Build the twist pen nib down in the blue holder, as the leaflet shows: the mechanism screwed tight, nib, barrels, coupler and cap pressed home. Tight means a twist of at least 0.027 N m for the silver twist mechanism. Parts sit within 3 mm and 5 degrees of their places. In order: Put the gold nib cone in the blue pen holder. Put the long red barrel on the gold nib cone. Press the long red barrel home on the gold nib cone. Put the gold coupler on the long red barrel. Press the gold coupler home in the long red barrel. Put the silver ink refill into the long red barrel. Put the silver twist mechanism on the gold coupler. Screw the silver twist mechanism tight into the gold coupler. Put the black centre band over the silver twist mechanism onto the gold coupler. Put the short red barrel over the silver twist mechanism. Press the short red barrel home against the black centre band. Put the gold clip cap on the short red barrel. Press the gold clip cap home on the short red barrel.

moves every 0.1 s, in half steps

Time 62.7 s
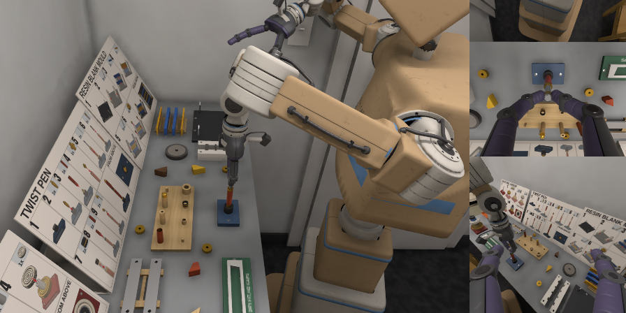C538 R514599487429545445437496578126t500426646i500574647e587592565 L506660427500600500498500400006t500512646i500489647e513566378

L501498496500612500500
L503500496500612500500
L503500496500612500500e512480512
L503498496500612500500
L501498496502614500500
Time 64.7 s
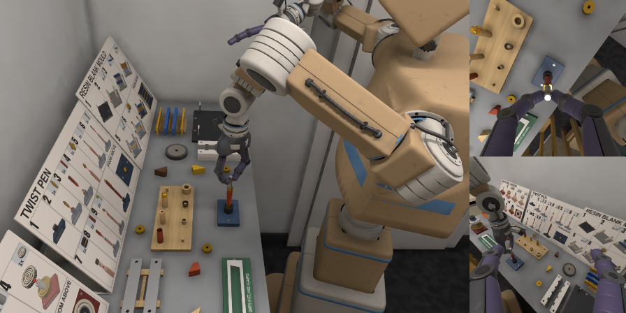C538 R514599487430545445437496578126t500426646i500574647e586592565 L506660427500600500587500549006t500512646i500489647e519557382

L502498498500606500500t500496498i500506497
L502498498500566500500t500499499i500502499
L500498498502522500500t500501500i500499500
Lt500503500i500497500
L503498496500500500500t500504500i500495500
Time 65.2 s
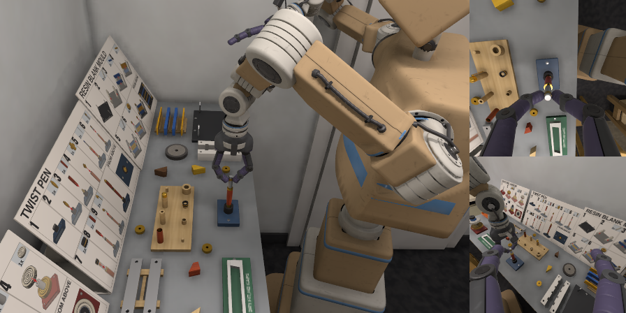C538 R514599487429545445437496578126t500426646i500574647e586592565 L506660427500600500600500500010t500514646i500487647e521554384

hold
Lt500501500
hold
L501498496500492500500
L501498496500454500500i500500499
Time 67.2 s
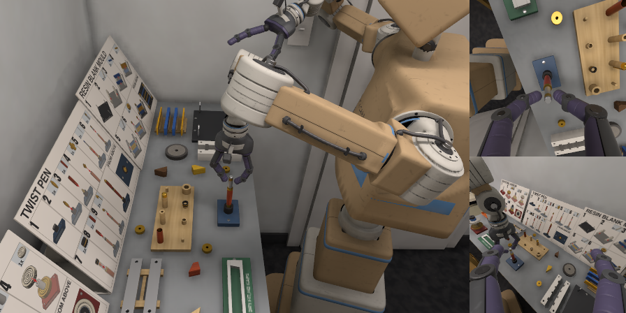C538 R514599487429545445437496578126t500426646i500574647e587592565 L506660427499600500400499508016t500516646i500484646e512569377

L502498498500388500500
L502498498500386498500e501502506
L501498496500388498500
L501496496500388500500e502496502
L503498496500386500500
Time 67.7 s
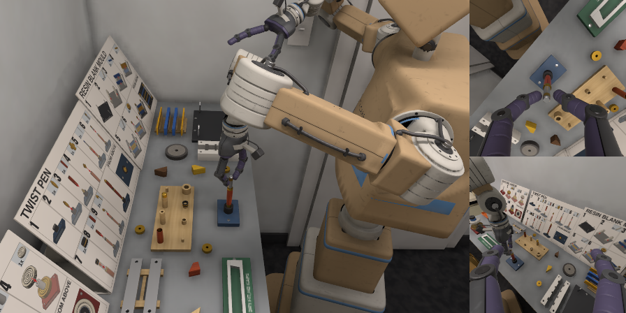C538 R514599487429545445437496578126t500426646i500574647e587592565 L506660427500600500443500418016t500516646i500484646e512570377

L502498498500386500500e502498502
L502498498500388500500
L503496496500390500500e502496502
L501498496500390500500
L503498496500396500500e498508502
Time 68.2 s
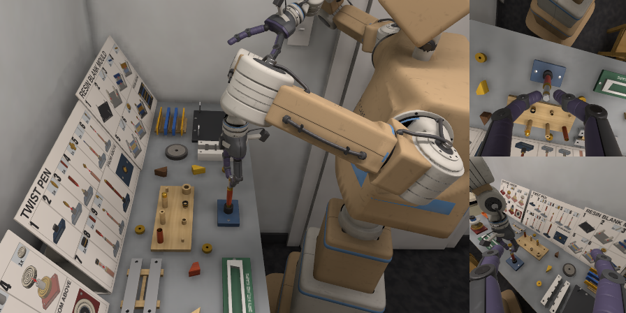C538 R514599487429545445437496578126t500426646i500574647e586592565 L506660427500600500542500409016t500516646i500484646e512570378

L503498496502434500500
L503498496502476500500
hold
hold
L500498500
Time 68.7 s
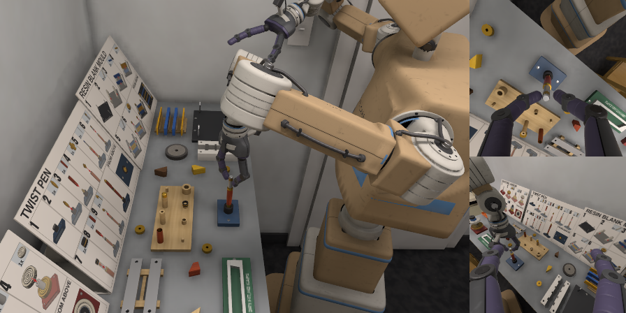C538 R514599487429545445437496578126t500426646i500574647e587592565 L506660427500600500567500426016t500516646i500484646e511571377

L500498502t500495500i500504500
hold
Lt500495500i500504500
Lt500501500i500504500
Li500502500
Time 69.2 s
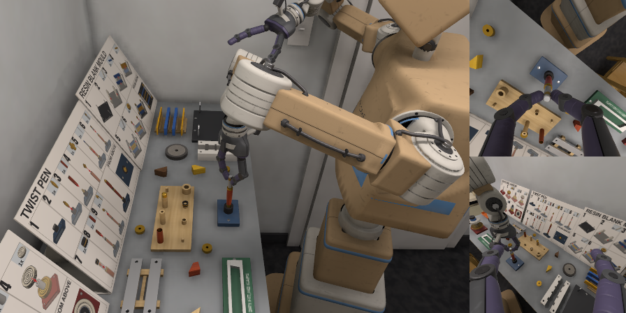C538 R514599487429545445437496578126t500426646i500574647e587592565 L506660428500600500567500426009t500512646i500487647e511571377

Lt500496498i500504498
Lt500493498i500506497
L503498496
L503498494500508500500i500506498
L503498494500546500500
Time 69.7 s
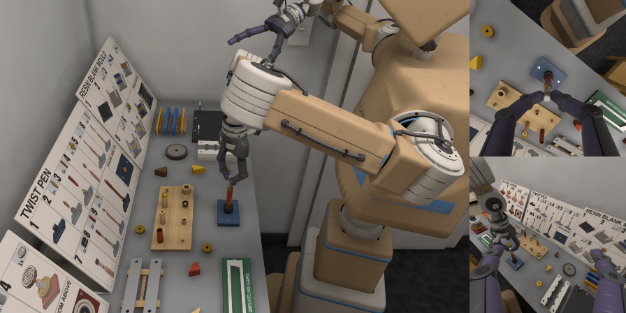C538 R514599487429545445437496578126t500426646i500574647e587592565 L506660428500600500565500424007t500511646i500488646e511571377

L503498496500588500500
L503498496500610500500i500507497
L503498496500614500500e509480508
L503498496500612502500
L503498496500610500500
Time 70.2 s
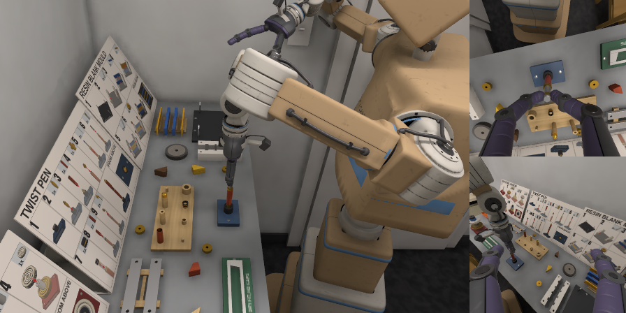C538 R514599487429545445437496578126t500426646i500574647e586592565 L506660427500600500478500403006t500511646i500488646e513566378

L502498498500612500500e510478510
L500498498502614500500
L503498496500614500500
L503498496500614500500
L500498498500612500500e514480513
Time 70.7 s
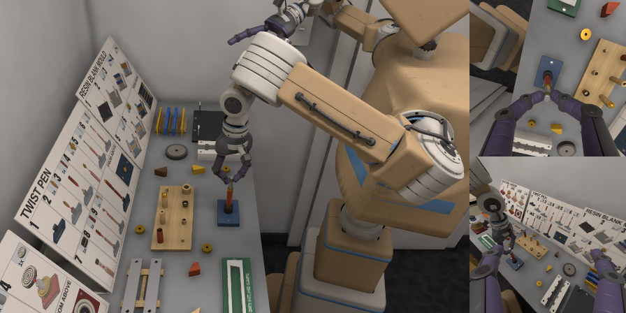C538 R514599487429545445437496578126t500426646i500574647e587592565 L506660427500600500404500472006t500511646i500488646e516561380

L500498498502610500500
L503498496502612502500i500506498
L503498496500612502500e507494507
L501498496500612500500e501502504
L500498498500612500500e500502502
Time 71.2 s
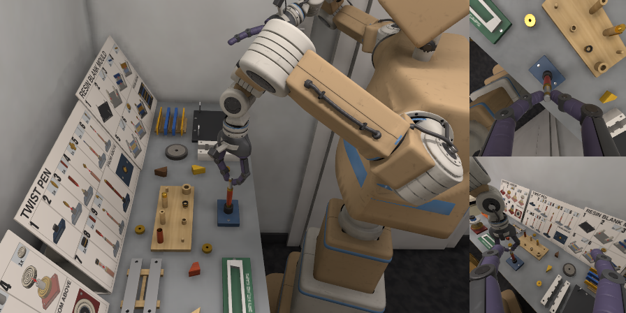C538 R514599487429545445437496578126t500426646i500574647e586592565 L506660427500600500427500568007t500511646i500488646e518558382

L500498498500612500500e498504502
L503498496500614500500
L503498496502612500500e500500500
L502498498502612500500e498504500
L502498498500612500500e498506502
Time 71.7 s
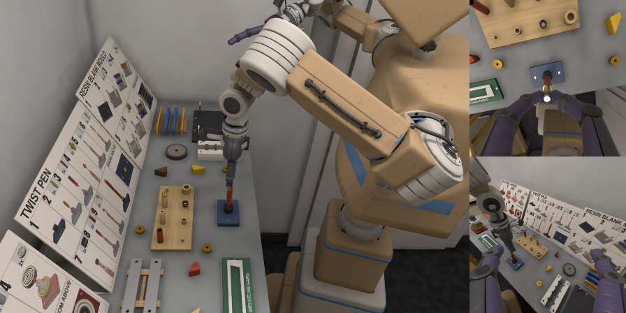C538 R514599487429545445437496578126t500426646i500574647e586592565 L506660427500600500523500597007t500511646i500488646e518557382

L502498498500610502500e498506502
L502498498500614502500
L503498496500612500500
L501496496500614500500
L501496496500604500500t500497499i500505499
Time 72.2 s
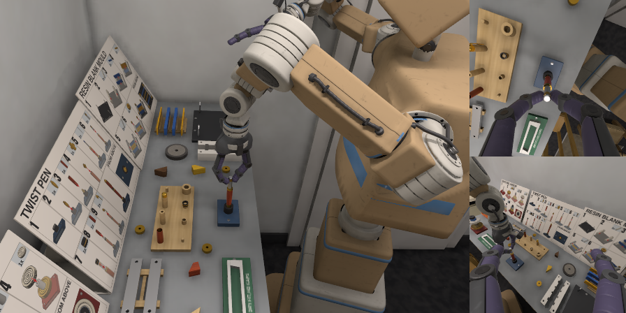C538 R514599487429545445437496578126t500426646i500574647e586592565 L506660427500600500596500529007t500511646i500488646e520555384

L500498498500566500500t500499500i500502500
L502498498t500501500i500499500
Lt500503500i500497500
L503498496502500500500
hold
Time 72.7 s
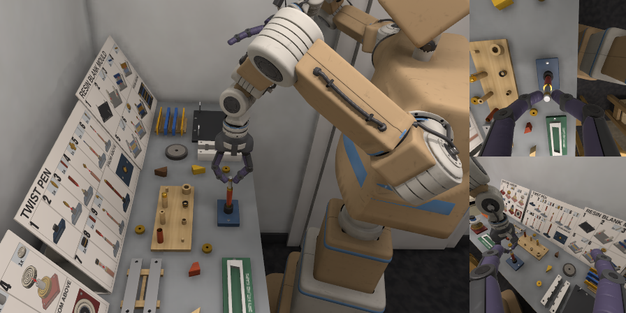C538 R514599487429545445437496578126t500426646i500574647e586592565 L506660427499600500600501500012t500514646i500485647e521554385

Lt500502500
Lt500502500
L500498498500492500500
L500498498500454500500
L503498496500412500500
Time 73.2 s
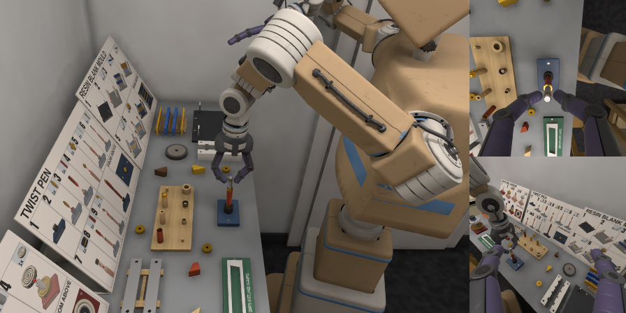C538 R514599487429545445437496578126t500426646i500574647e586592565 L506660427499600500599501514015t500516646i500485647e520555384

L503498496500392498500i500499500
L501498496500388500500
L501498496500388500500
L502498498500386500500
L502498498500388500500
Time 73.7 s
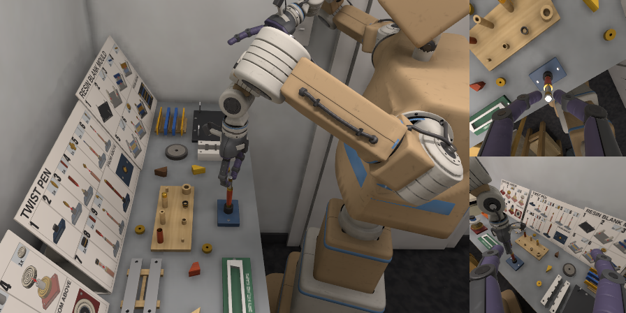C538 R514599487429545445437496578126t500426646i500574647e586592565 L506660427500600500539500592016t500516646i500484647e516560380

L503498496500388500500
L503498496500388500500
L503498496500386500500
L503498496500388500500
L502498498500388500500e494516501
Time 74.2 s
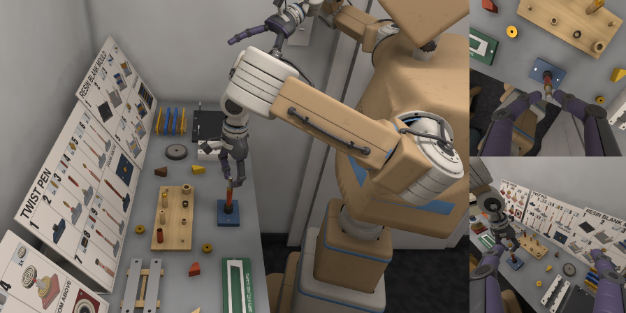C538 R514599487429545445437496578126t500426646i500574647e586592565 L506660427500600501439499579016t500516646i500484647e513567378

L502498498500390500500
L503498496500388500500
L501498496500386500500e494518499
L501498496500386498500e499504504
L502498498500386498500
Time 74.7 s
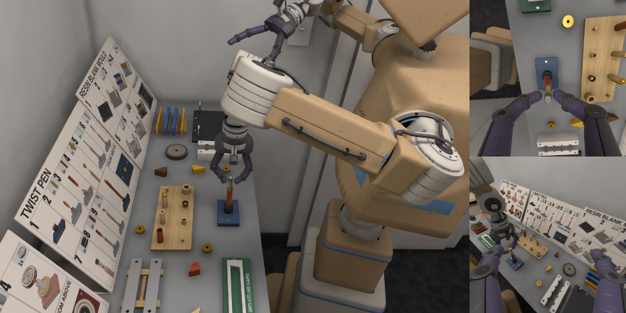C538 R514599487429545445437496578126t500426646i500574647e587592565 L506660427500600500401500488016t500516646i500484647e512570377

L502498498500386500500e501500504
L503498496500388500500
L503496496500390500500e501500504
L501498496500388500500e501498504
L502498498500388500500e503496507
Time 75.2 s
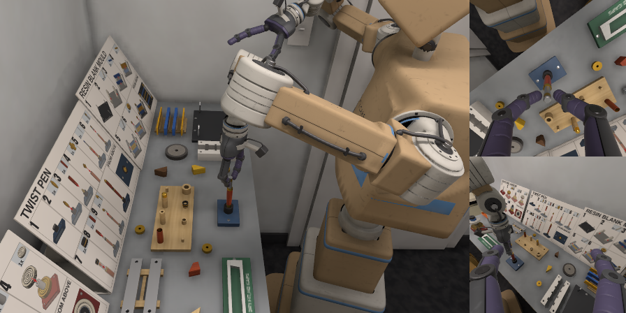C538 R514599487429545445437496578126t500426646i500574647e586592565 L506660427499600500461500408016t500516646i500484647e512570377

L502498498500386500500
L502496498502386500500e500502500
L501498496502388500500e500500500
L503498496500396498500
L503498496500434498500
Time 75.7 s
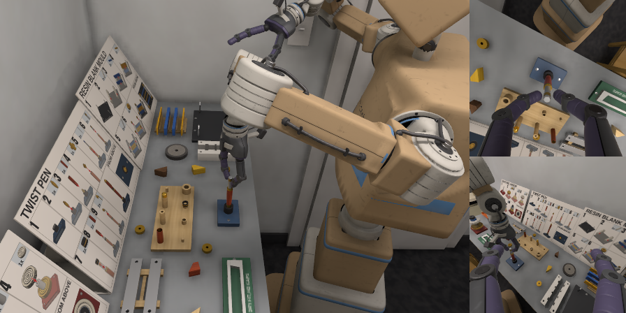C538 R514599487429545445437496578126t500426646i500574647e586592565 L506660427500600500559500419016t500516646i500484647e511571377

L503498496500476500500
hold
hold
L500498498
L498498500t500494500i500505500
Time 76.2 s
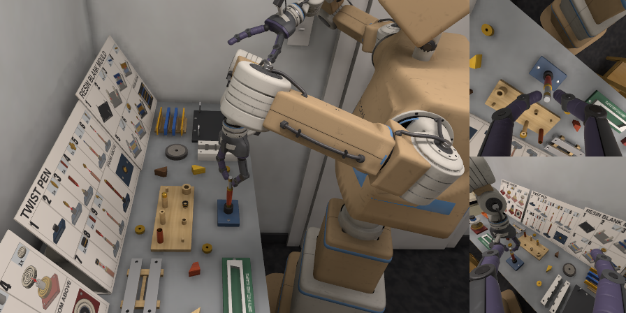C538 R514599487429545445437496578126t500426646i500574647e587592565 L506660427500600500567500426016t500516646i500484647e511571377

hold
Lt500494500i500505500
Lt500500499
Lt500496498i500506498
Lt500494497i500508496
hold
L503498494i500507497
L505498495500508500500t500494498
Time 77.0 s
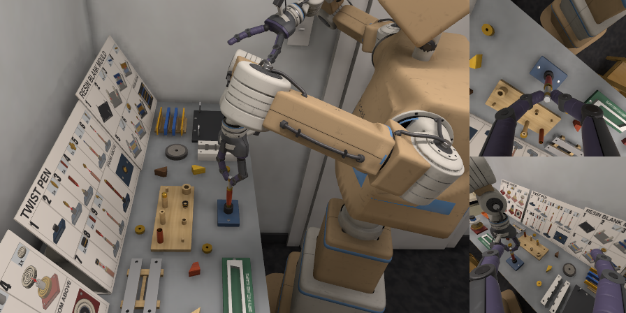C538 R514599487429545445437496578126t500426646i500574647e586592565 L506660427500600500567500426007t500511646i500488646e511572377

L505498495500546500500e504488503
L503498496500588500500
L502498498500610500500
L502498498502612500500
L503498496502612500500e509480506
